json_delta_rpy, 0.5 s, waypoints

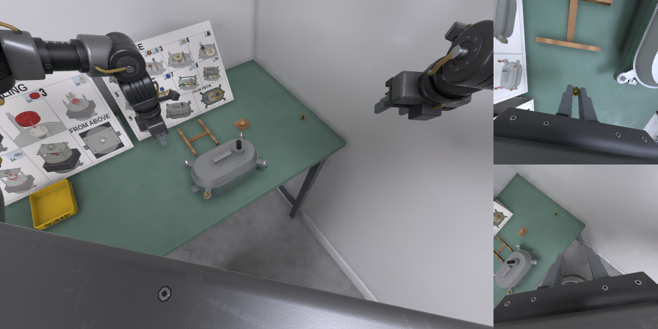R 530 -221 338, 50 5 -86, 10 -100 0, 41. L 527 369 100, 0 0 -100, -76 -65 0, 12. Base. Head 11 57. Camera 118 14 677, 53 10 -84, 19 -98 0

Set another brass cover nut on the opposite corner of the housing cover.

{"right": {"position": {"x": 0.4, "y": -0.2, "z": -0.4}, "rotation": {"roll": 0.1, "pitch": 0.0, "yaw": 0.0}}, "left": {"position": {"x": 74.9, "y": -178.7, "z": 22.3}, "rotation": {"roll": -0.2, "pitch": -0.3, "yaw": 24.4}, "grip": 0.00}}
